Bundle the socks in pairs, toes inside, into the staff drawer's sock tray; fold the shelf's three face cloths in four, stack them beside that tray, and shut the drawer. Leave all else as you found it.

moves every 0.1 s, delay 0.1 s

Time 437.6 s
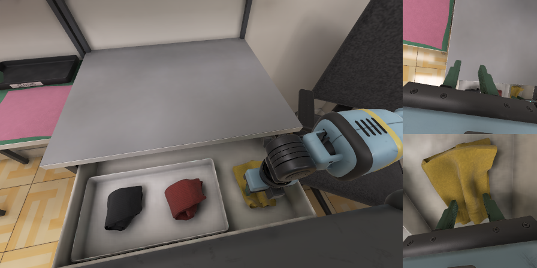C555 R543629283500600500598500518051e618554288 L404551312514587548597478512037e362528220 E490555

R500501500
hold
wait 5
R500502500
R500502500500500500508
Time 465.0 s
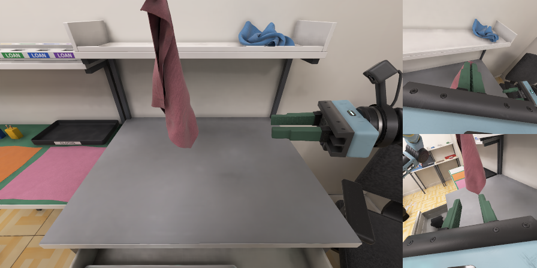C536 R534548315406519528528500596035e640552246 L484495332547534582587500450003e398525278 E500536

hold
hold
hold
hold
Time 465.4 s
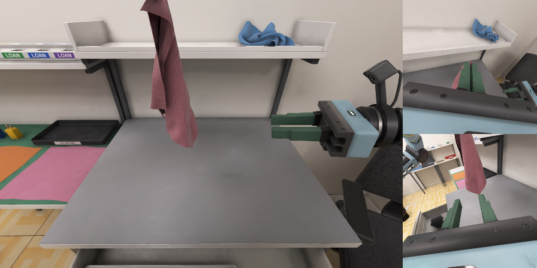C536 R534548315406519528528500596035e640552246 L484495332547534582587499450003e398525278 E500536

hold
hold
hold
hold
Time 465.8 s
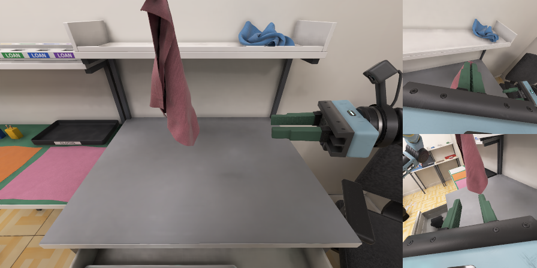C536 R534548315406519528528500596035e640552246 L484495332547534582587499450003e398525278 E500536

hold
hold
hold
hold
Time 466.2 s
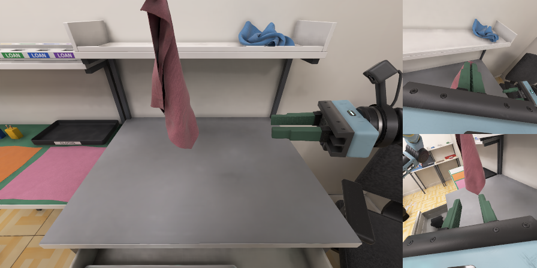C536 R534548315406519528528500596035e640552246 L484495332547534582587500450003e398525278 E500536

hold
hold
L500501499499502502500
L500502499497503505500
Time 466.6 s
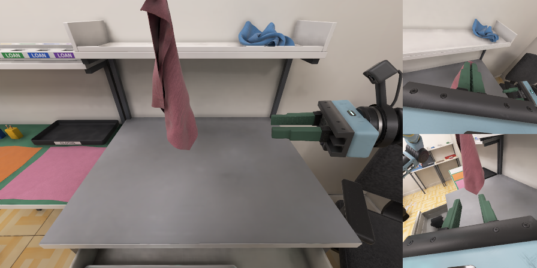C536 R534548315406519528528500596035e640552246 L484495332547534582587500450003e398525278 E500536

L500503499496505507500
L501505498495506509500
L501505498494507510500
L500505498493508511500
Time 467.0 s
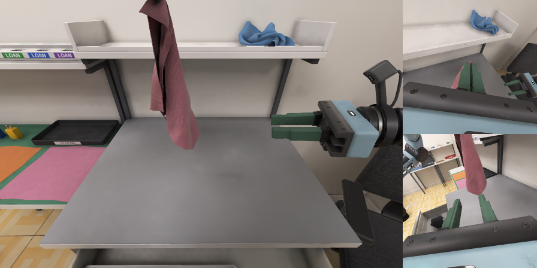C536 R534548315406519528528500596035e640552246 L484497332548543576583505445003e400524278 E500536

L500506498492509511500
L500506498492509512500
L500505497493508512500
L500504497493508511500
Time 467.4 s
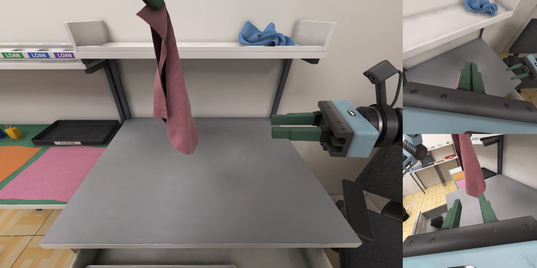C536 R534548315406519528528500596035e640552246 L484499331549559564574511434003e403520279 E500536

L500504498493508511500
L500504498494509512500
L499504499497510511500
L500503499500511510500
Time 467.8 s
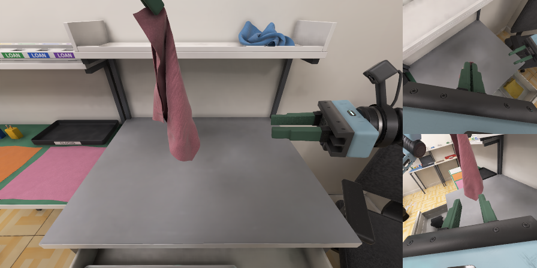C536 R534548315406519528528500596035e640552246 L484501330545573552563516424003e409516280 E500536

L500503499501512509500
L501502499501513509500
L500502500501513509500
L500502500502513509500e505493499
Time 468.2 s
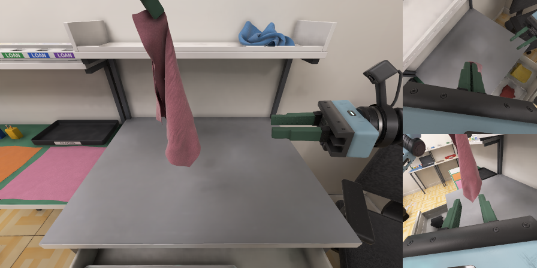C536 R534548315406519528528500596035e640552246 L484503329542579544545524414003e413514281 E500536

L500503500502513510500
L500502500502512509500
L501503501501512509500
L500502501501513509500
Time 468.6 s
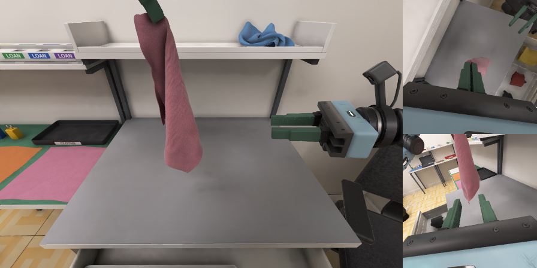C536 R534548315406519528528500596035e640552246 L484504330539584539524531408003e415513281 E500536

L501502500502513509500
L500501500502513509500
L500501501501513510500
L500501501501512510500
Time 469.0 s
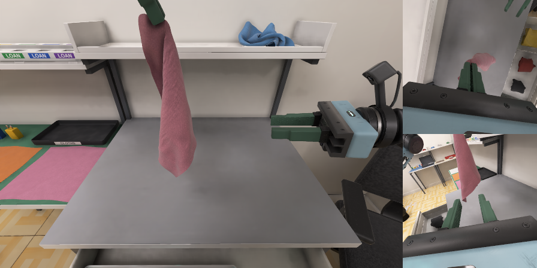C536 R534548315406519528528500596035e640552246 L484505330534588534501535406003e419511281 E500536

L500502500502512509500
L499502500502513509500
L498501500502513508500
L500500500503513507500
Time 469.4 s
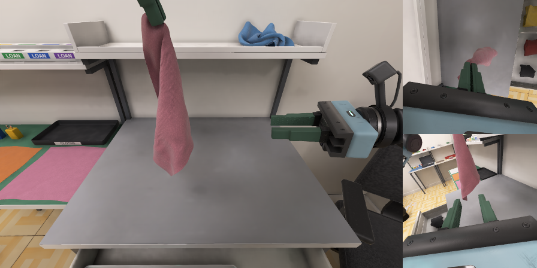C536 R534548315406519528528500596035e640552246 L484506330527592530479536409003e424509281 E500536

L500500500504514506500
L500500500505514505500
L500500500505514504500
L500500500505514504500
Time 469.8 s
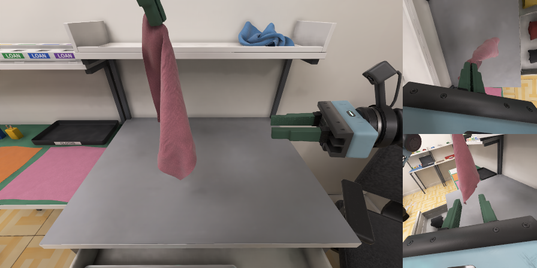C536 R534548315406519528528500596035e640552246 L484506330524592530457538418003e425508281 E500536

L500500500505515504500
L500500501505515504500
L499500501505514504500e495499498
L500500500505514504500
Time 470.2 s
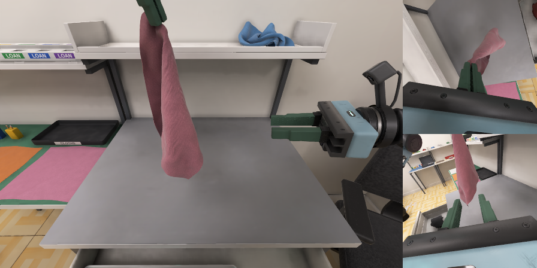C536 R534548315406519528528500596035e640552246 L484506330525592531438540432003e424509281 E500536

L500500500506514504500
L501500500506515505500
L500500500505515505500
L500500500505514504500
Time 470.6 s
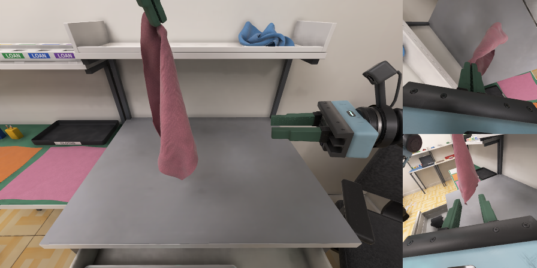C536 R534548315406519528528500596035e640552246 L484506330526591533423540450003e423509281 E500536

L500500500505514504500
L500500500505514504500
L500500500505514504500
L500500500505514504500
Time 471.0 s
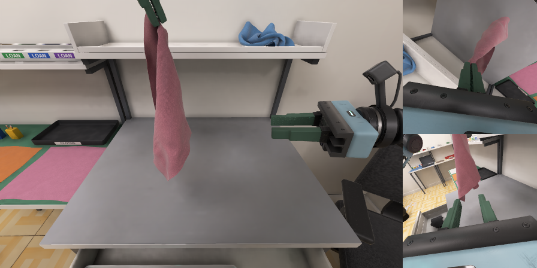C536 R534548315406519528528500596035e640552246 L484506330527590534412538471003e422510281 E500536

L500500500505515505500
L500500500505515505500
L500500499505514504500
L500499499505514504500
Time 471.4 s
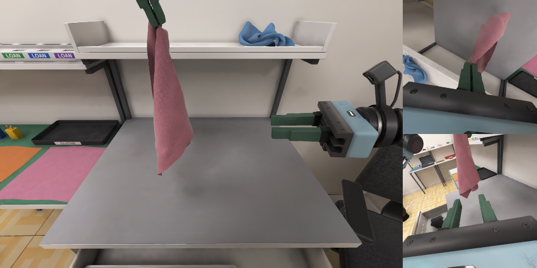C536 R534548315406519528528500596035e640552246 L484506330528589535406533494003e421511281 E500536

L500499500505513504500
L500500500504512503500
L500501500503510503500
L500500500502507502500
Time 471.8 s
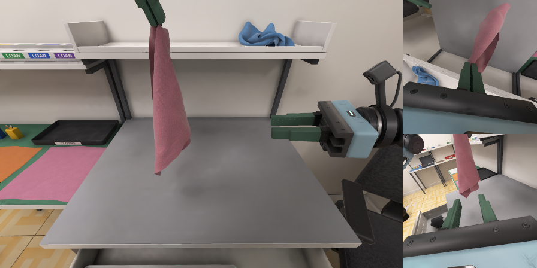C536 R534548315406519528528500596035e640552246 L484505330530588536405527514003e420512282 E500536

Le498498498
L500500500501501500500
hold
hold
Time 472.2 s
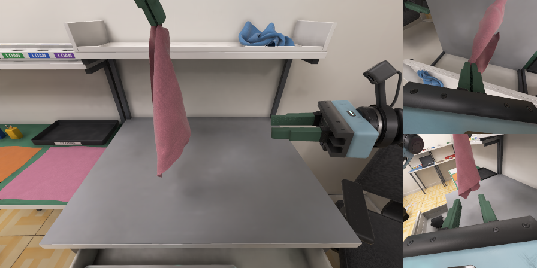C536 R534548315406519528528500596035e640552246 L484505330531588536405525521003e420511281 E500536

hold
hold
hold
hold
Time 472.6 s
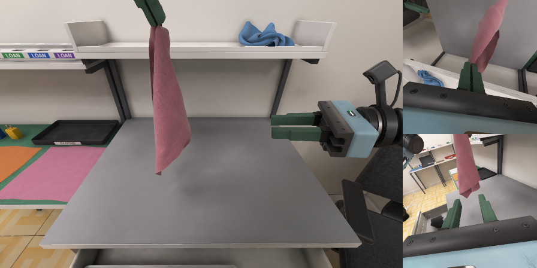C536 R534548315406519528528500596035e640552246 L484505330531588536405525521003e420511281 E500536

hold
hold
hold
hold
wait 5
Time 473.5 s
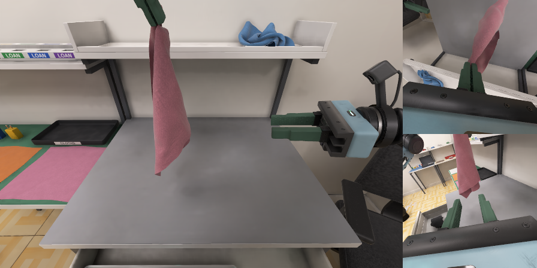C536 R534548315406519528528500596035e640552246 L484505330531588536405525521003e420511281 E500536

hold
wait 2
L500500500502501500500
L500499500505503500500
L500499501507504499500
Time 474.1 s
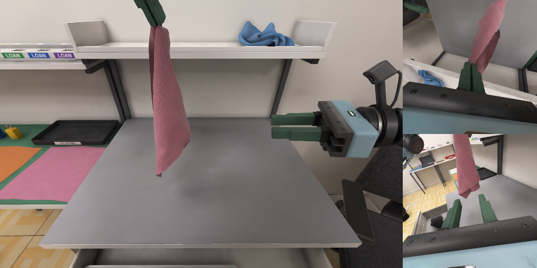C536 R534548315406519528528500596035e640552246 L484505330531587538406524523003e419511281 E500536

L500499502509505498500
L499498502511505497500
L499497502512506497500
L500498502513506498500
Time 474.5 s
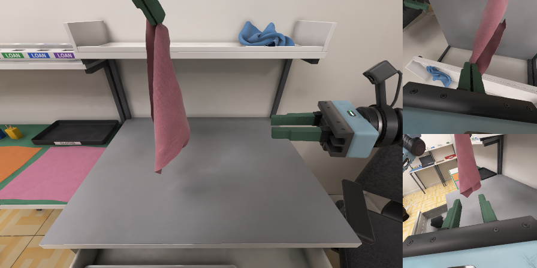C536 R534548315406519528528500596035e640552246 L484505331537580547408523533003e414514281 E500536

L500498502513506498500
L500497502513506497500
L500497501513506497500
L500498501513506498500
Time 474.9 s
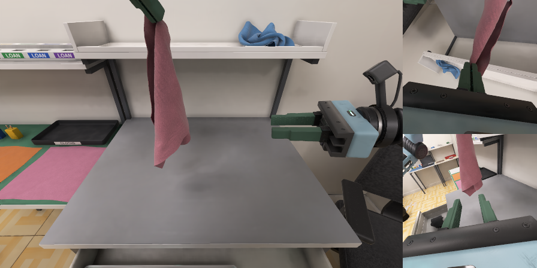C536 R534548315406519528528500596035e640552246 L484503331544568558413519545003e408519281 E500536

L500498502512506498500
L500497501512506497500
L500497501513506497500e485511496
L500497501513506498500
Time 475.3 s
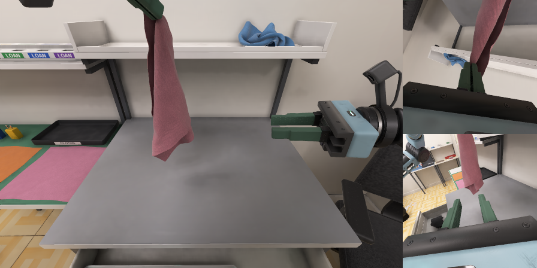C536 R534548315406519528528500596035e640552246 L484502332552555566417512555003e402525280 E500536

L500497500512506498500
L500497501512506497500
L501498501511505498500
L500498500508504498500
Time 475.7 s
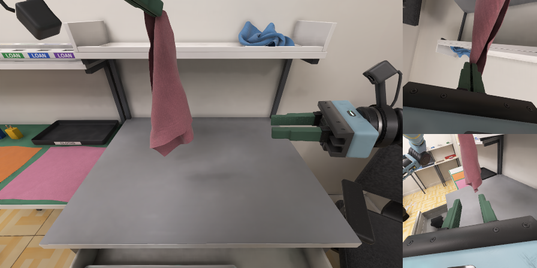C536 R534548315406519528528500596035e640552246 L484501332559541570423504563003e397530279 E500536

L500498499506503499500
hold
L500500500501501500500
hold
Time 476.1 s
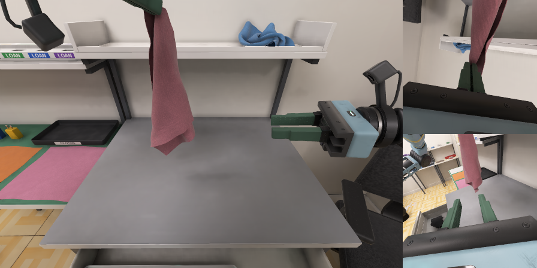C536 R534548315406519528528500596035e640552246 L484500332562535570425500566003e394533278 E500536

hold
hold
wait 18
L500500501498498499500
L501500502495496499500
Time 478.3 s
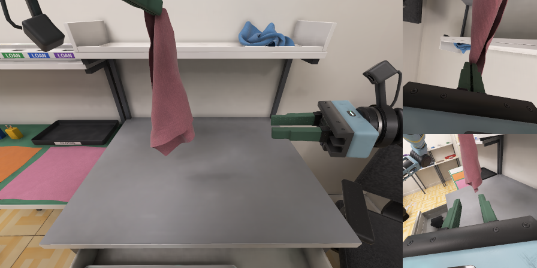C536 R534548315406519528528500596035e640552246 L484501332562535570425500566003e394534278 E500536

L501501502493494499500
L501501503491492499500
L502501503489491498500
L502501503488491498500
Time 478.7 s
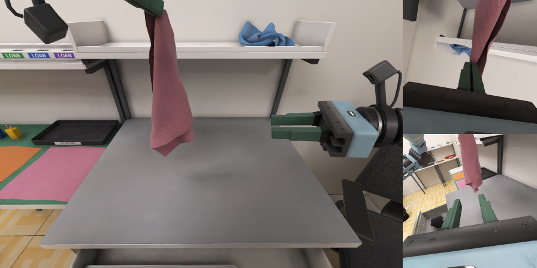C536 R534548315406519528528500596035e640552246 L484501333557541571420507559003e397530279 E500536

L502502502488490498500
L501501502488490498500
L501501502488490498500
L501501502488490498500
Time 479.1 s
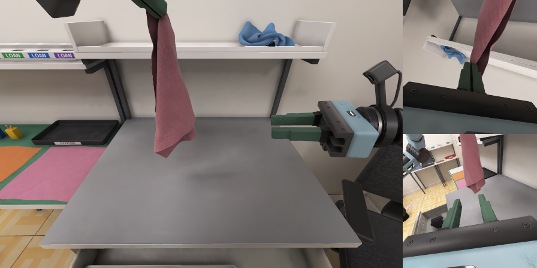C536 R534548315406519528528500596035e640552246 L485502334548552570413520545003e403525281 E500536

L502502502487490498500
L502501501487490498500
L501501501488490498500
L501501500488490498500
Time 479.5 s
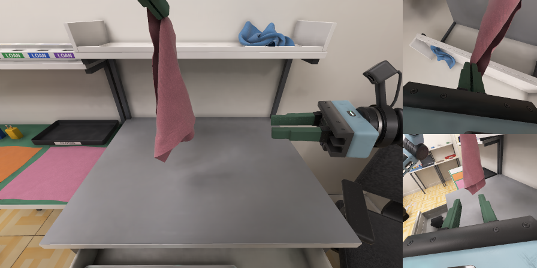C536 R534548315406519528528500596035e640552246 L486502335540564566408530527003e409520282 E500536

L502502500488490498500
L502501500488490498500
L502501500489489497500
L501500500491488496500
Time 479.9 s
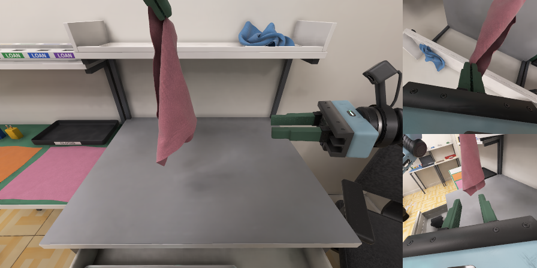C536 R534548315406519528528500596035e640552246 L486503335533574559407536507003e416516282 E500536

L501500500493487495500
L502500500495486495500
L502500501495486495500
L502500501495486495500
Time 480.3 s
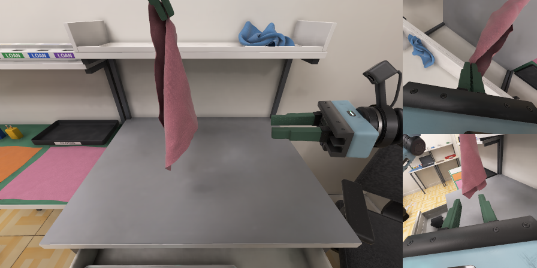C536 R534548315406519528528500596035e640552246 L487503335528578556410542485003e420513282 E500536

L502500500495486494500
L502500500494486494500e506493498
L502499500494486495500
L502499500495486495500
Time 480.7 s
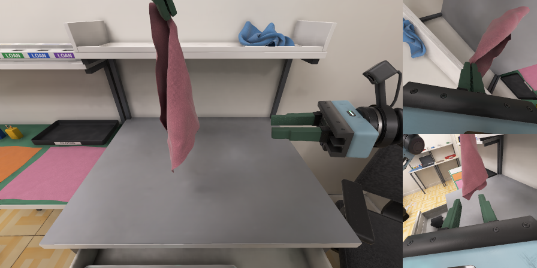C536 R534548315406519528528500596035e640552246 L488503335523581555420547464003e423511282 E500536

L502500500495486494500
L501500500494486494500
L501500499494486495500
L501500499495486495500
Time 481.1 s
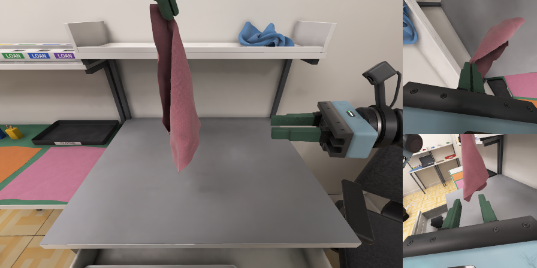C536 R534548315406519528528500596035e640552246 L489503335519583552434550444003e427509282 E500536

L501500500495486495500
L501500500495486494500
L500500500495486494500
L500500500496486494500
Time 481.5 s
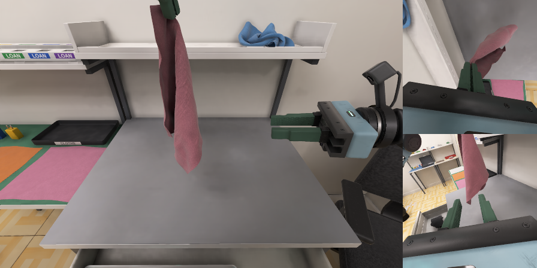C536 R534548315406519528528500596035e640552246 L489503335515586549451549428003e430508282 E500536

L500500500497486493500
L500500500498486493500
L500500500497486493500
L500500500497486494500
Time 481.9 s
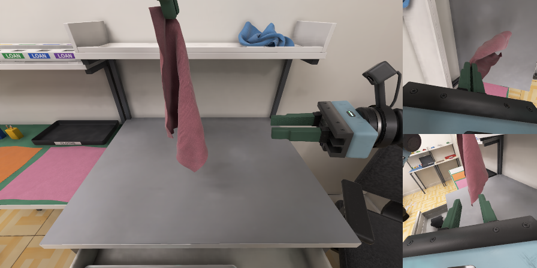C536 R534548315406519528528500596035e640552246 L489503335513587548473549417003e432508282 E500536

L500500500497486494500
L500500500498486493500
L500500500498486493500
L500500500497486493500
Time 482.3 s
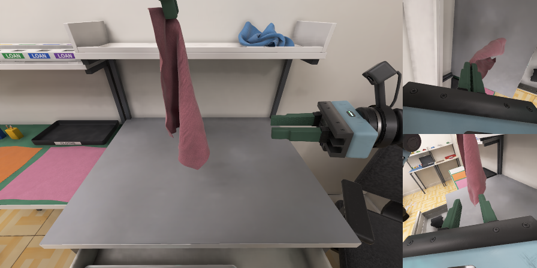C536 R534548315406519528528500596035e640552246 L489503335512588547496547412003e433508282 E500536

L500500500497487494500e501497498
L500500500498488495500
L500500500498490496500
L500500499499493496500
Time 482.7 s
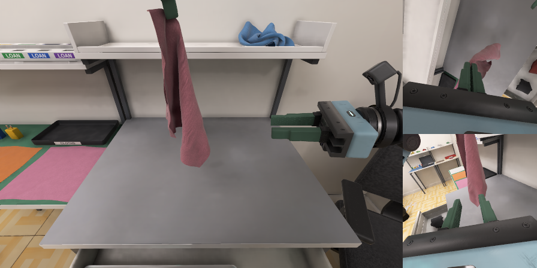C536 R534548315406519528528500596035e640552246 L489503335511588546517544412003e434507281 E500536

hold
hold
hold
hold
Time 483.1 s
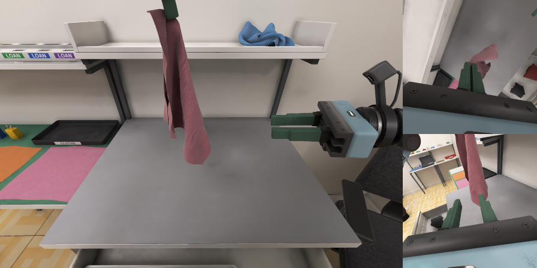C536 R534548315406519528528500596035e640552246 L489503335512588546524542413003e433508282 E500536

hold
hold
hold
hold
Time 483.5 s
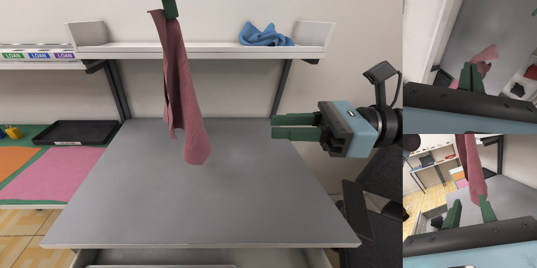C536 R534548315406519528528500596035e640552246 L489503335512588546524542412003e433508281 E500536

hold
hold
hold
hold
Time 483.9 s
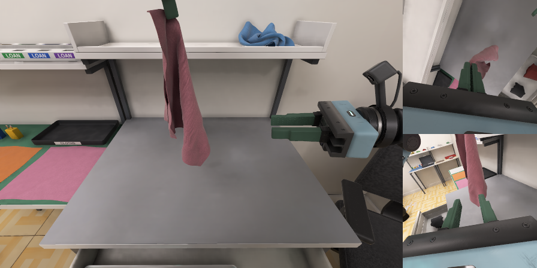C536 R534548315406519528528500596035e640552246 L489503335512588546524542412003e433508281 E500536

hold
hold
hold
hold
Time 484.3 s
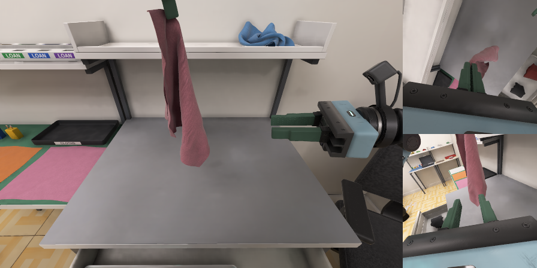C536 R534548315406519528528500596035e640552246 L489503335512588546524542412003e433508281 E500536

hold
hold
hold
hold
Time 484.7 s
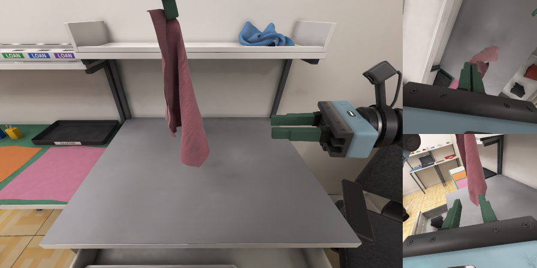C536 R534548315406519528528500596035e640552246 L489503335512588546524542412003e433508281 E500536

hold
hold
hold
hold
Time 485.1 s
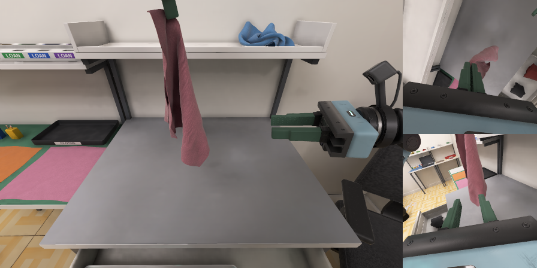C536 R534548315406519528528500596035e640552246 L489503335512588546524542412003e433508281 E500536

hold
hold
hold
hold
